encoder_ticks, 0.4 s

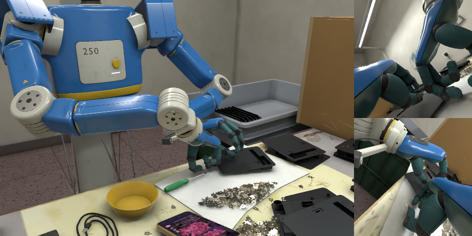R joints 56 15 -50 73 -105 68 141, 547 120 753, 0 0 -100, -3 100 0, 4, tips 18 33 106, 18 61 108, 7 43 75. L joints 20 44 -57 118 -52 -88 98, 555 213 794, 77 27 -58, -50 -31 -81, 10, tips 15 -34 124, 21 -60 125, 4 -59 125. Torso joints 502. Base. Camera 1134 -313 1155, -81 48 -33, 51 86 0
2688,2217,1480,2880,851,2819,3652,4,18,33,106,18,61,108,7,43,75,2272,2551,1396,3388,1453,1044,3163,10,15,-34,124,21,-60,125,4,-59,125,502,0,0,2048

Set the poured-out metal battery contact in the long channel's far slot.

2665,2237,1472,2938,787,2787,3773,4,18,32,106,18,61,107,7,43,75,2272,2551,1396,3388,1453,1044,3163,10,15,-34,124,21,-60,125,4,-59,125,502,0,0,2048
